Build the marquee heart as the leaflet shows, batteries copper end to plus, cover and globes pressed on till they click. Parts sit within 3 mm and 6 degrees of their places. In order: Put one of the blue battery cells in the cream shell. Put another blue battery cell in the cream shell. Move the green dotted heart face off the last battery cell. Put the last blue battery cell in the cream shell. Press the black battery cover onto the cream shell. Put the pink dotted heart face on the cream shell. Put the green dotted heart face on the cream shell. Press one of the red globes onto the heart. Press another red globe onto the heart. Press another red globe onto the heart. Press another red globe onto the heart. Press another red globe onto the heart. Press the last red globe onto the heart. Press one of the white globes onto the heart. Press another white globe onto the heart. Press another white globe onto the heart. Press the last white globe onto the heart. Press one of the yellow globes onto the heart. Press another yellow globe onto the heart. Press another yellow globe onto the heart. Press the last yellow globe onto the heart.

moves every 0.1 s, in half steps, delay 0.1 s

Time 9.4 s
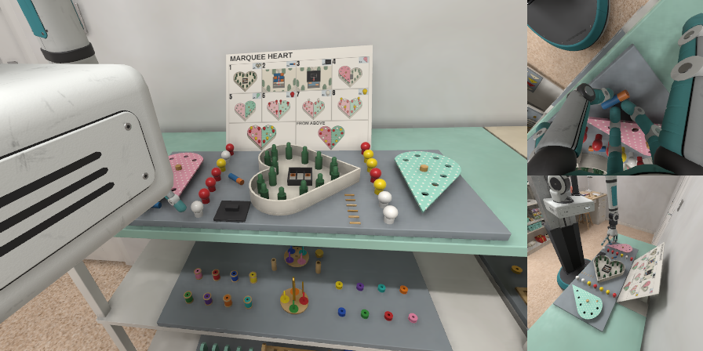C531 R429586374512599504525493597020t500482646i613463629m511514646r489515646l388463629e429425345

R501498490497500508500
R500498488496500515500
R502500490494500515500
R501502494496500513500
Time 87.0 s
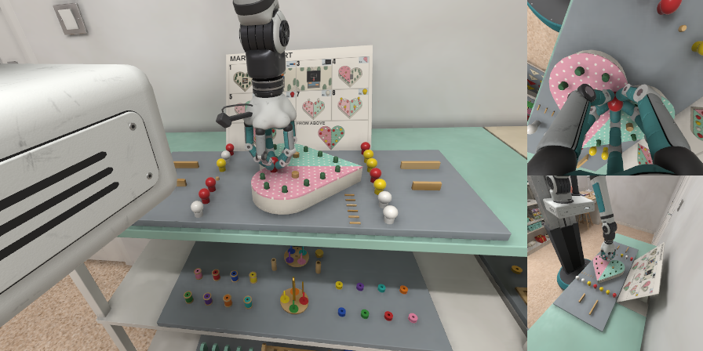C531 R499573386500600500544500590017t500484645i515495645m509514645r490514646l485495645e477422339

Rt500499500i500500501m500501500r500501500l500501500
Ri501500500r500501500l500500499
Rt500500499m500501499l500500499
Rt500500499i500500499m500500499r500500499l500500499
Rt500498499i502500499m502502499r499502499l498500499
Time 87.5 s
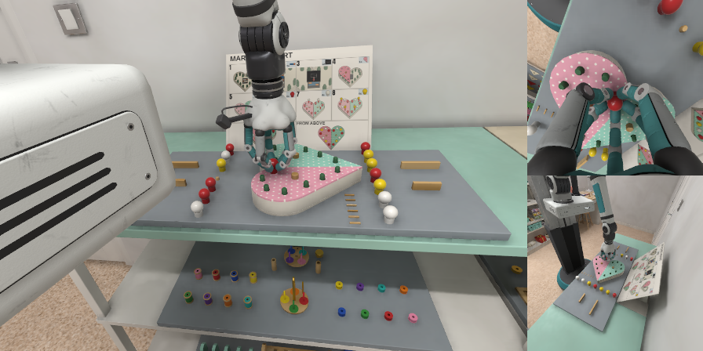C531 R498573386500600500544500590022t500481646i518493646m511516646r489516646l482493645e477422340

Rm502502500r498502499
R500494498t500499499m501501500r499501500
R497474496t500501500i500500499l500501500
R489452494t500498501i502500501m501501501r499501501l497500502
R455454482t500499501i500501500m500499500r501499499l499500501
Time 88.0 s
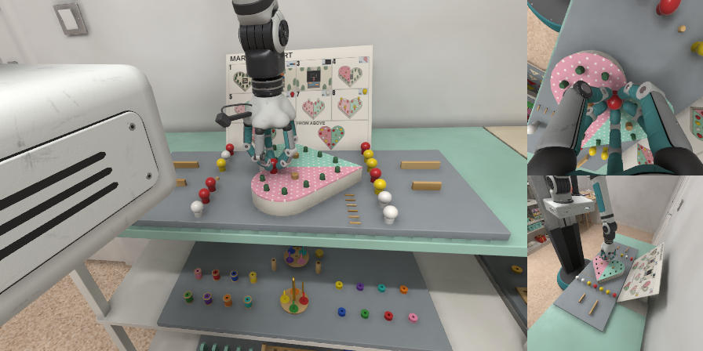C531 R498571386500600500544500590026t500480645i519493645m512517645r488517646l480493645e477421339

R419470474t500497501i502500501m501501501r499501500l498499501
R401486470i501499501
R397496471t500499501r499501501
R398508469l500500501
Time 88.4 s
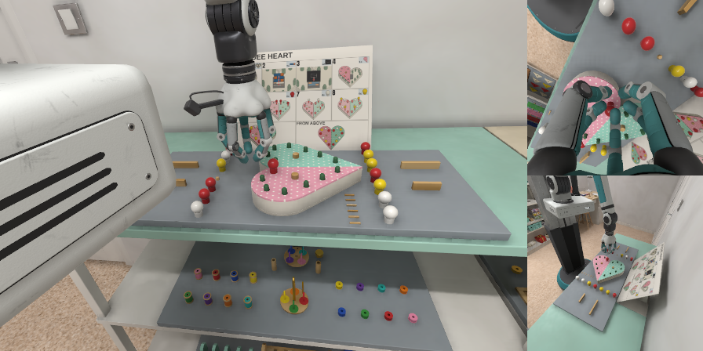C531 R484565382500600500544500590028t500478646i520494646m513518646r487518646l479493646e468413334

R405518470
R425534475
R447546482
R472542490
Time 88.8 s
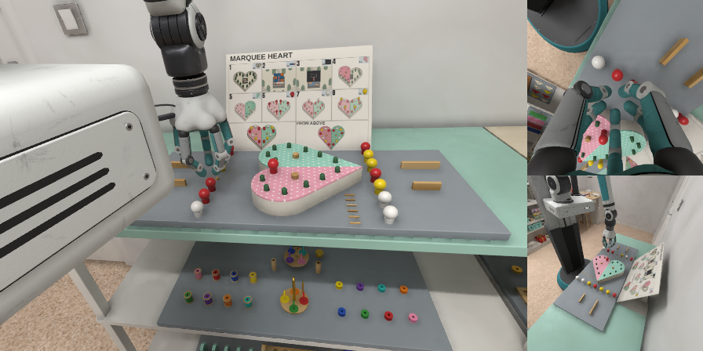C531 R464569376501600500544500590029t500478647i521493646m513518646r487518646l478493647e458413336

R491530495
R499514496
hold
hold
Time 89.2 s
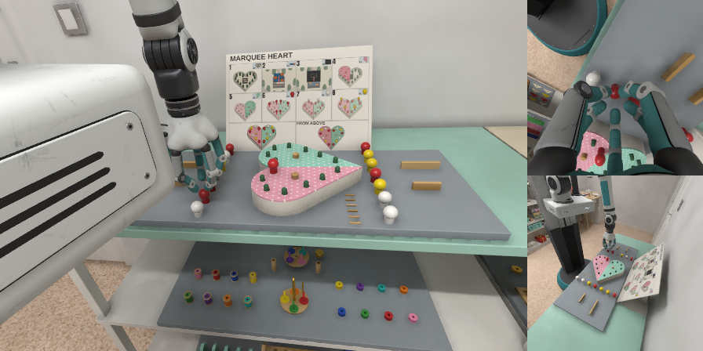C531 R460576375500600500544500590029t500478647i521493646m513518646r487518646l478493647e456417341

R502498498
R502502498
R502516498
R500530498
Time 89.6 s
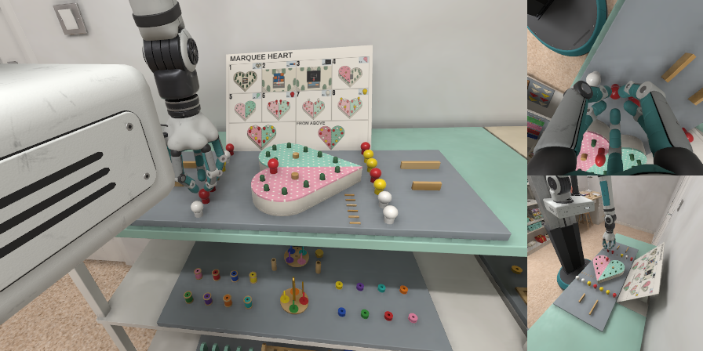C531 R460576375500600500544500590029t500478647i521493646m513518646r487518646l478493647e456417341

R500530500
R502520498t500502500i499501500m499499500r501499500l502501500
R501510496t500506500i496502500m498496500r503496500l505502500
R502504498l506502500
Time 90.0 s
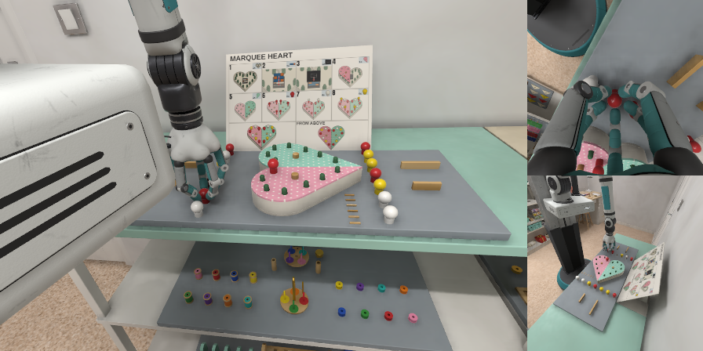C531 R460582375500600500544500590029t500478647i521493646m513518646r487518647l479493647e457422345

R500502498t500506500i496502500m497496500r503496500l506502500
R500502498t500501500i499500500m499500500r501499500l503501500
Rt500511493i485505491m491488491r509487491l516505490
R502504500t500521486i473509481m483476480r517476480l528509479
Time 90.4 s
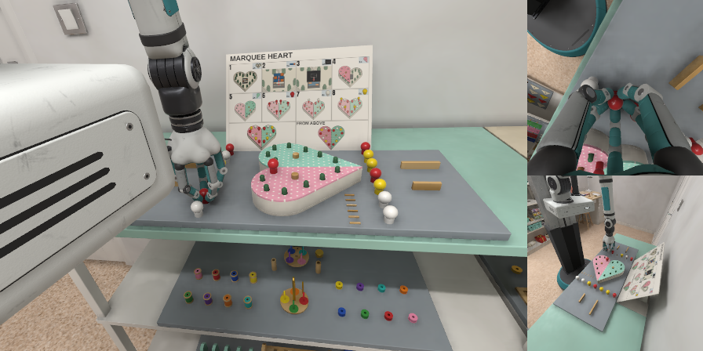C531 R460583375500600500544500590022t500483648i518494647m511516647r489516647l483494648e457423346

Rt500525483i468510475m480472475r520472474l533511473
R502498498t500525482i467511473m480471473r521471472l533512471
Rt500526481i466511472m479470471r521470471l534512470
hold
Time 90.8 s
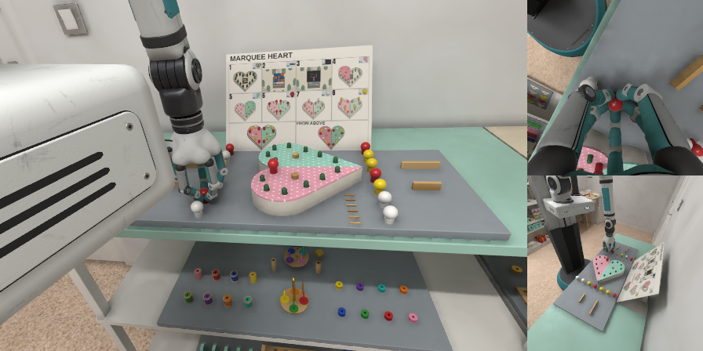C531 R460584375500600500544500590018t500485646i516495645m510515645r490515646l485495646e457423346

hold
Rl534512471
R500488498
R502466498
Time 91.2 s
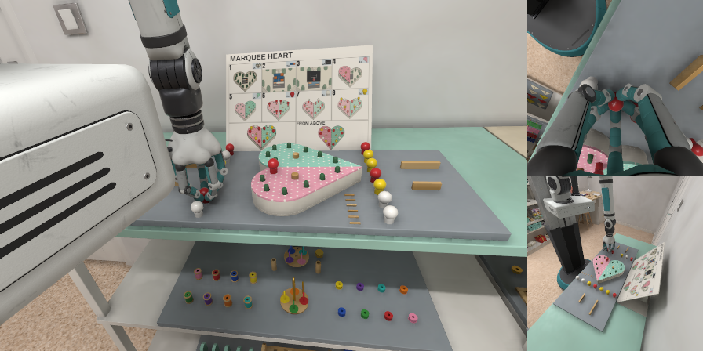C531 R460583375500600500544500590018t500485645i516495645m510515645r490515646l485495646e457423346

R507442495
R525424490
R545422487t500525482i467512473m480469471r521469471l534513471
R568436482
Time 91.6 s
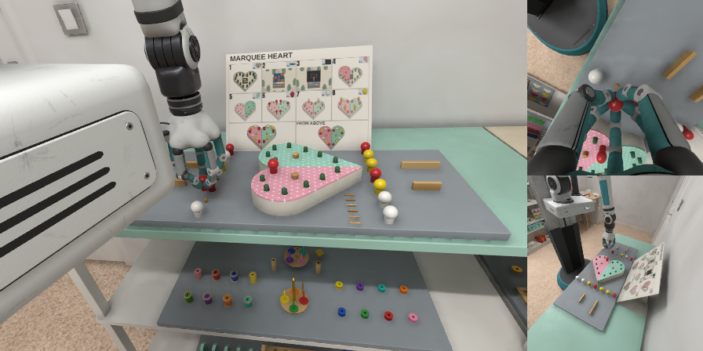C531 R462573375500600500544500590018t500485645i516495645m510515645r490515646l485495646e457415338

R586456479
R595476476
R597490475
R597498475
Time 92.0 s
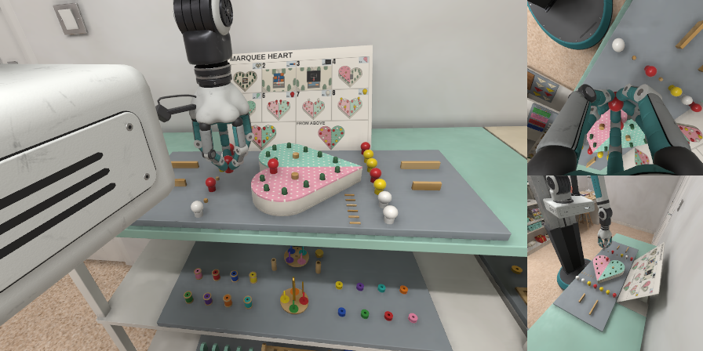C531 R479563371500600500544500590018t500485645i516495645m510515645r490515646l485495646e466408329

R593502476
R582506478
R562508483
R537514488l533514470
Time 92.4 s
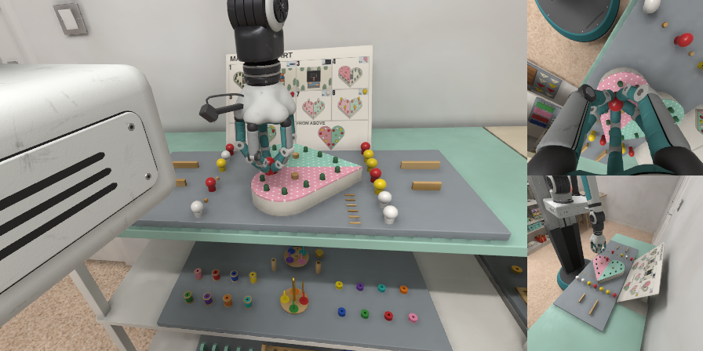C531 R499563366499600500544500590018t500485645i516495645m510515645r490515646l485495646e476409326

R515514494
R504508497
hold
R500498498
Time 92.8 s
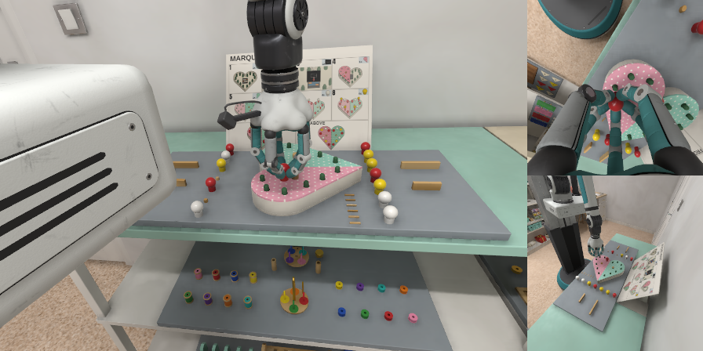C531 R504566365500600500544500590018t500485645i516495645m510515645r490515646l485495646e480411327

hold
R500504498
R499522496
R499536496
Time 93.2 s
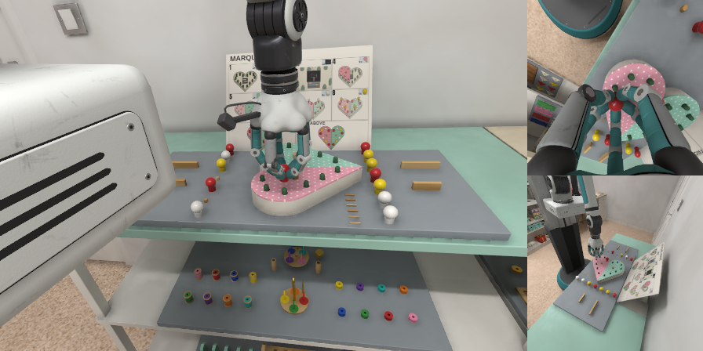C531 R503566365500600500544500590018t500485645i516495645m510515645r490515646l485495646e480412327

R499538496
R500532498i467513472m480468470r520468470
R500528498
R500526498t500526482i466511472m479470472r521470471l534511471
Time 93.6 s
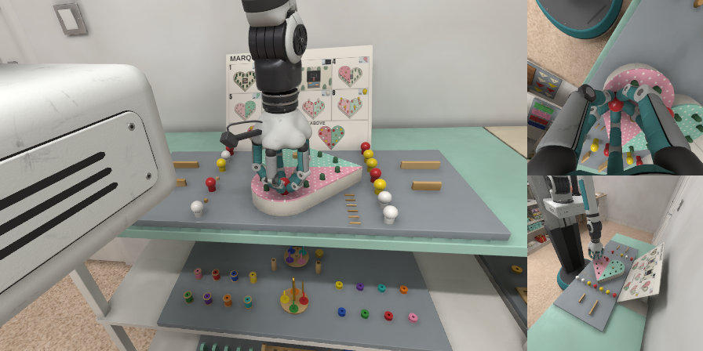C531 R503574365500600500544500590017t500485645i516495645m510515645r490515645l485495645e483417331

hold
R500520498
R500508498
R502498498
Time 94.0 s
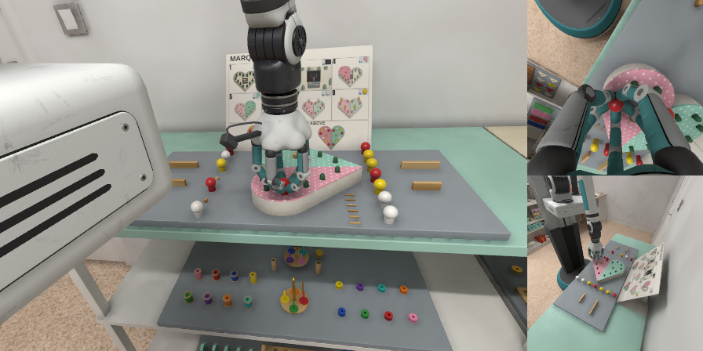C531 R503574365500600500544500590017t500485645i516495645m510515645r491515645l485495645e483417332

R502492498
R500488498
hold
hold
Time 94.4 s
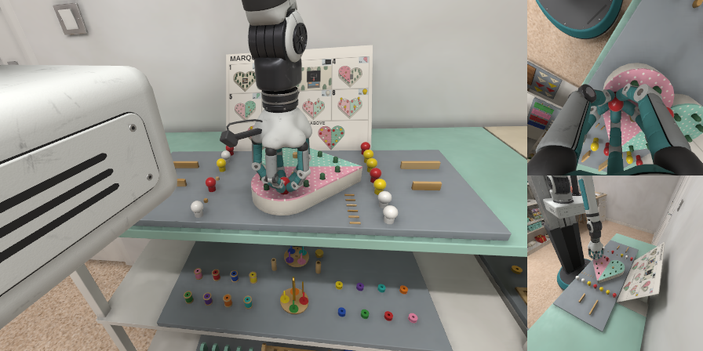C531 R503573365500600500544500590017t500485645i516495645m510515645r491515645l485495645e483416331

hold
R502500498t500522485i470510478m481474477r518473477l530510476
R502504498t500510495i486505492m491488492r509488492l514505492
Rt500499500i499500500m500500501r500500501l501500500
R500498498i501500500m500501500r500501500l499500500
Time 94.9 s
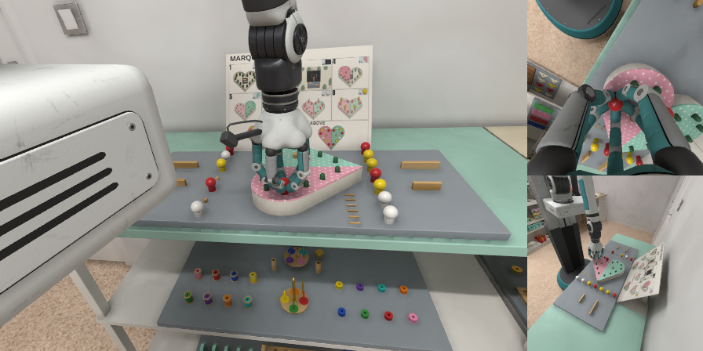C531 R503573365500600500544500590018t500485645i516494645m510515645r490515645l485495646e483417331

Rt500500499
Rt500500499i500500499m500500499r500500499l500500499
Rt500499499i501500499m501501499r499501499l499500499
Rt500497499i503500499m502502499r498502499l498499499
Rm502503499r498503499l498499499
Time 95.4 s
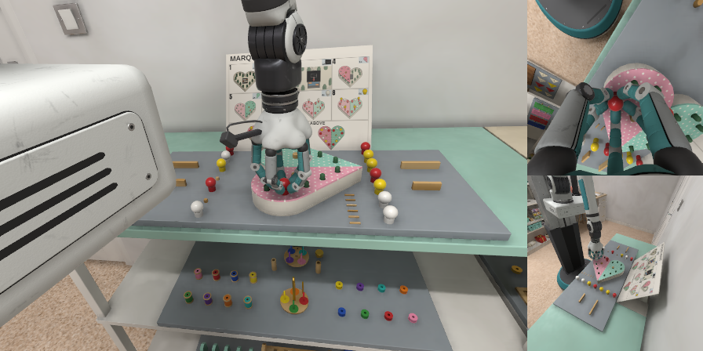C531 R503573365500600500544500590024t500482646i518493645m512517646r489517646l482494646e483417331

R500494498t500499500i501500500m501501500r499501500l499500500
R498474498t500497501i502499501m501502501r499501501l496499501
R490456503t500497501m501501501r499501501
R460464518t500497501i502499501m501501501r499501501
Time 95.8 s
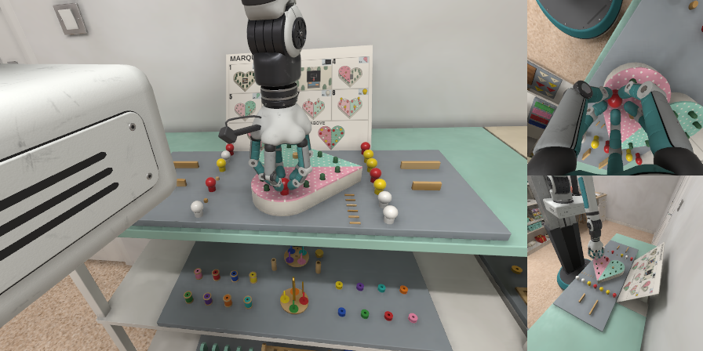C531 R503570365500600500544500590029t500479646i521493645m513519645r487519646l480493646e482415330

R430482535t500498501
R414494545i502500501l499500500
R410496546r499500500l499500500
R409498544
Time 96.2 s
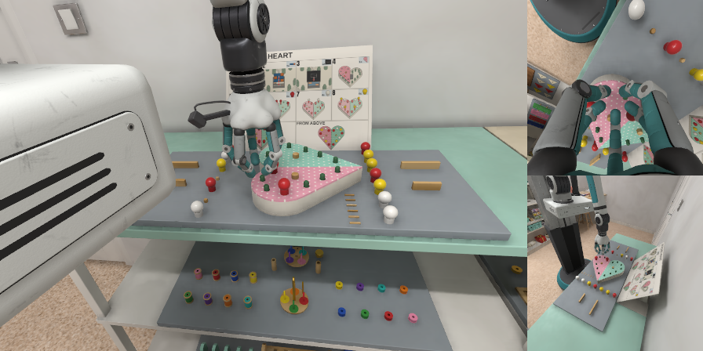C531 R488566373500600500544500590032t500476647i523493646m514520646r486520646l478492646e473412331

R411498543
R412500545
R417504543
R438524531
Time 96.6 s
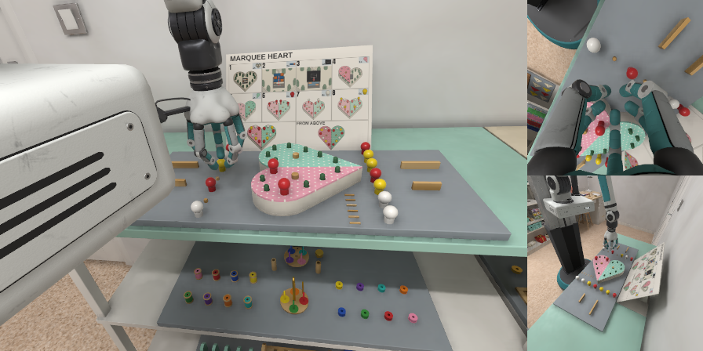C531 R469567383501600500544500590032t500476647i523493646m514520646r486519646l477492646e461413336

R464544517
R487542506
R496528499
R500512498
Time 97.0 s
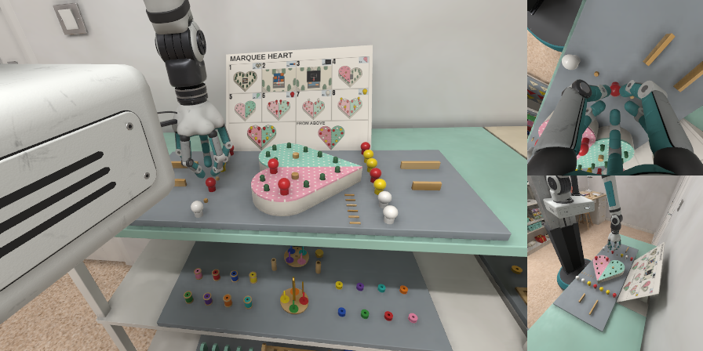C531 R462575387500600499544500590032t500476647i523493646m514520646r486519646l477492646e457419343

hold
R502498498
hold
R501502496
R501516496
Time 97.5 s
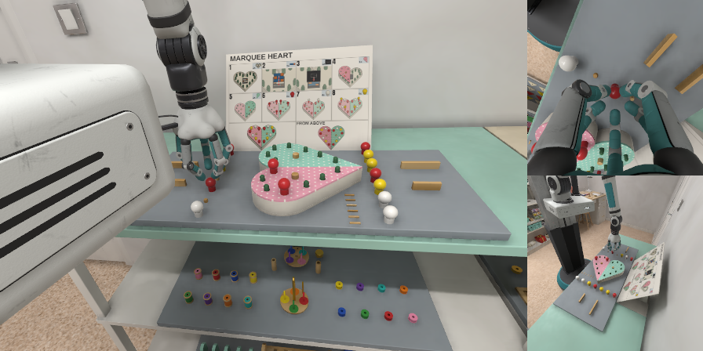C531 R461576387500600500544500590032t500476647i523493646m514520646r486519646l477492646e457420344

R500532498
R500530498
R500520498t500502500i499500500m500499500r501499500l501501500
R502510498t500505500i495501500m498496500r503496500l505502500
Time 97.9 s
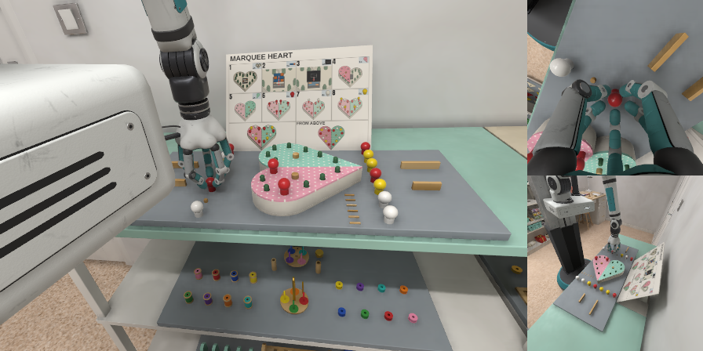C531 R461582387500600500544500590032t500476647i523493646m514520646r486519646l477492646e457424347

R502504498t500505500i492502500m496494500r505494500l508503500
R502502498t500505500i495501500m494492500r503496500l505501500
Rt500505500i495502500m497496500r503496500l505502500
R500502498t500501499i498501499m499500499r501499499l502501499
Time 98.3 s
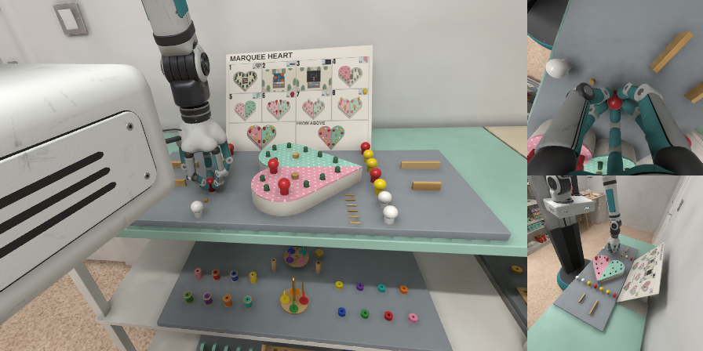C531 R461583387500600500544500590022t500481647i518494647m511515647r489516647l482494647e457426348

Rt500511494i484506491m491488491r510487491l516506491
Rt500521486i471509478m483476479r518476479l529510478
Rt500527481i464512469m478470470r522469470l537512469
Ri464511470m479470471
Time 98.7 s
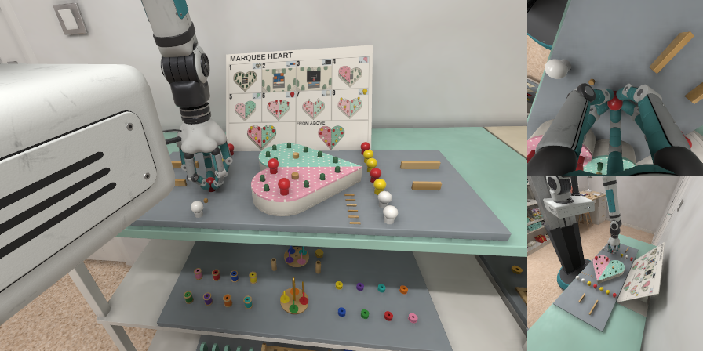C531 R461583387500600500544500590019t500483646i517495646m510514646r490515646l484495646e457426348

hold
hold
R504470497
R508440499
R525416504502502500500
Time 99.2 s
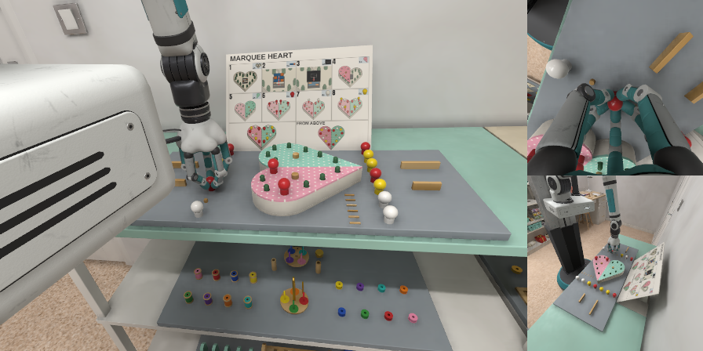C531 R462581387500600500544500590017t500484645i516495646m510514645r491514645l484495646e457425347

R546412509500504500500
R573432517500506500500
R593458527500508500500
R603480529498508500500
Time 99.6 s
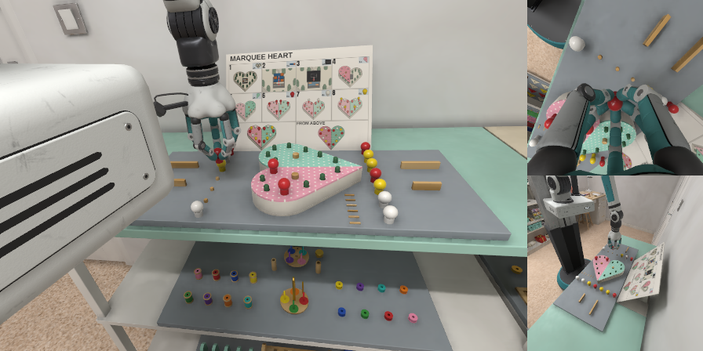C531 R471565389500600501547499589017t500484645i516495646m510514645r491514645l484495646e461414338

R603492529500508500500
R595502524500508500500
R582506520500506498500r520469471l535513470
R554512512500504498500
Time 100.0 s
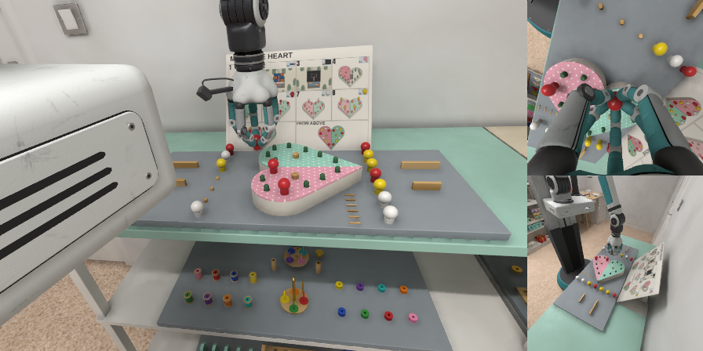C531 R492563396499600500552500585017t500484645i516495646m510514645r491514645l484495646e472418338

R527514506
R508510501
hold
hold
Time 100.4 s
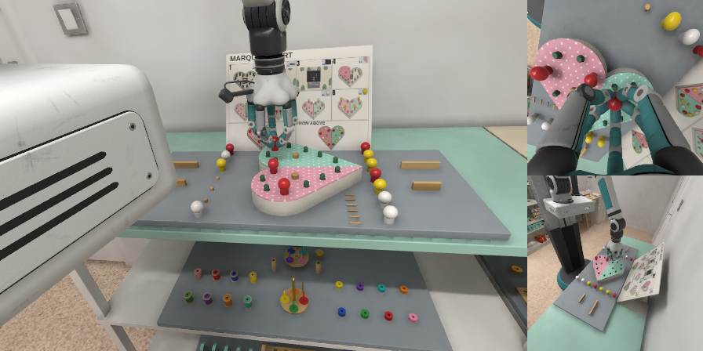C531 R500566398500600500553500585017t500484645i516495646m510514645r491514645l484495646e476422340

hold
R501516496
R501532496
R501538496
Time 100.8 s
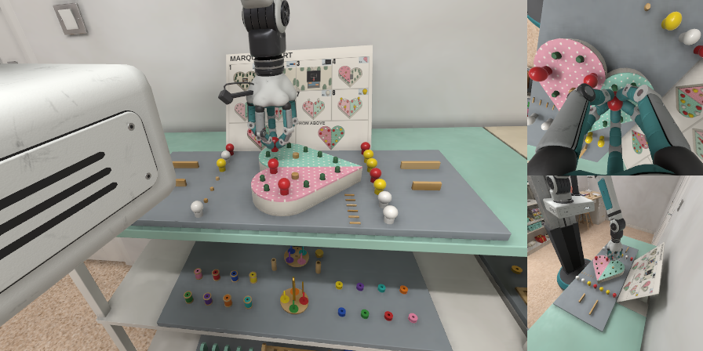C531 R500567398500600500553500585017t500484645i516495646m510514645r491514645l484495646e476423341

R500534498502500500500
R500530498
R500526498
R502524498r521470471l535511471
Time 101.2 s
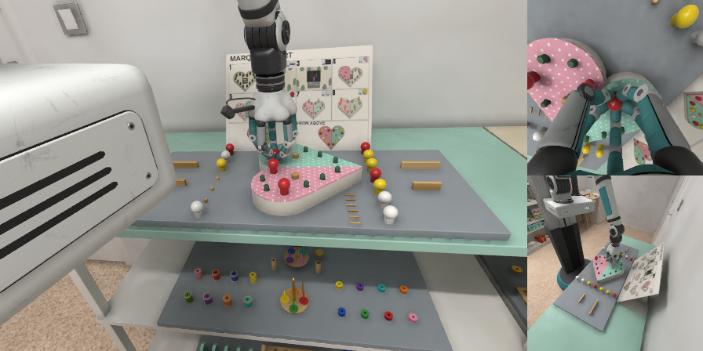C531 R500573398500600500553500585017t500484645i516495645m510513645r491514645l484495645e477427344

R502522498
R499510496
R499500496
R499492496
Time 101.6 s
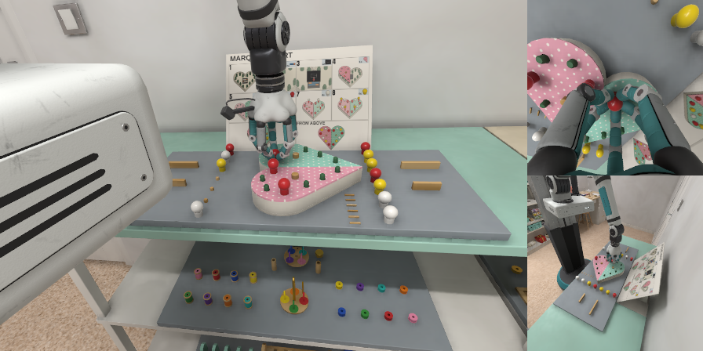C531 R500574398500600501553499585017t500484645i516495645m510513645r491514645l484495645e477427344

R502488498
R502488498
hold
hold
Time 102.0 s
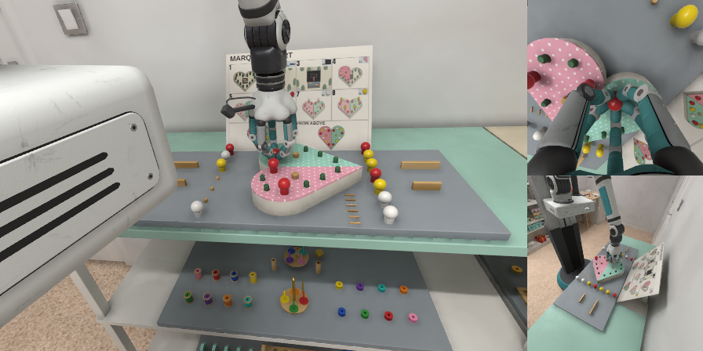C531 R500573398500600500553500585017t500484645i516495645m510513645r491514645l484495646e477426343

hold
hold
R500498498t500522485i469510476m481474477r518473476l531510476
R500502498t500510495i486505492m491488492r509488492l514505492
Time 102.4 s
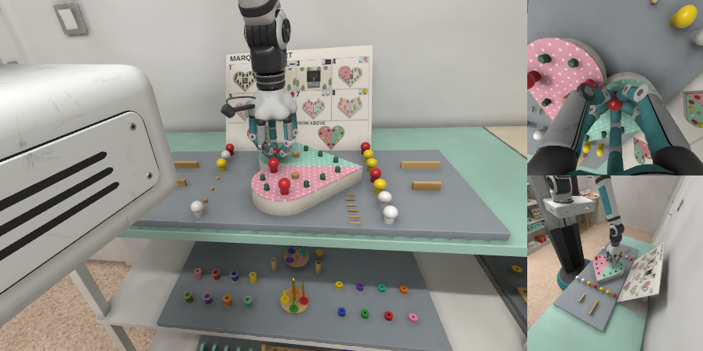C531 R500573398500600501553499585017t500484645i516495645m510513645r491514645l484495646e477426343

Rt500499500i499500500m500499500r500499500l500500501
Ri500499500m500500499r499500500l499500500
Ri500500499m500500499r500500499
Rt500500499i500500499m500500499r500500499l500500499
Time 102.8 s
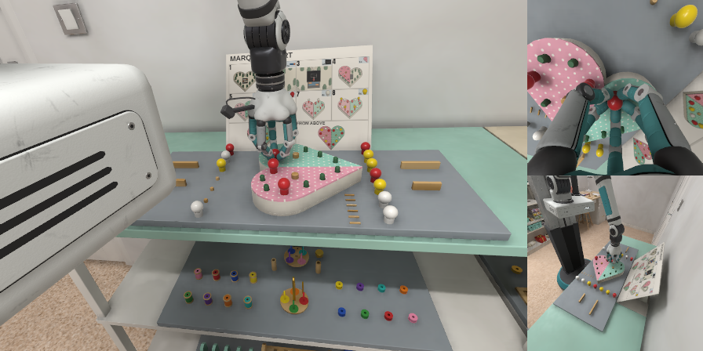C531 R500573398500600501553499585022t500481646i518494647m511515646r489516646l482494647e477427344

Rt500498499i501500499m501501499r499501499l499500499
Ri502499499m501501499r499502499l498499499
R499494496i501500499r499501499l499500499
R500476498t500499500i502499500m501501500r499501500l498499500
R495456505
